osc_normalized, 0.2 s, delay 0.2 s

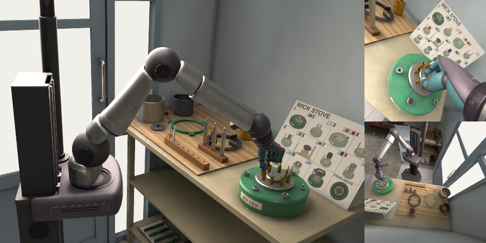R 653 -3 133, 5 4 -100, 80 60 6, 0, tips 15 39 124, 17 55 125, 7 45 63, -10 43 56, -22 41 51. Base. Camera 64 -1126 776, 22 90 -37, 97 -22 6

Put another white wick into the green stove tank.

[0.001, -0.002, 0.003, 0.000, 0.000, 0.000, 0.99, -0.014, -0.048, 0.023, -0.008, 0.048, 0.019, 0.000, 0.000, 0.000, 0.000, 0.000, 0.000, 0.000, 0.000, 0.000, 0.000, 0.000, 0.000]
